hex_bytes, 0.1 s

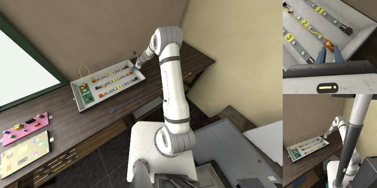R -86 628 671, -63 77 8, 16 3 99, 23. Camera 686, 0 85 53, 100 0 0

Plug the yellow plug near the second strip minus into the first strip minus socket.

8367B27FA81A81A8DFCB4
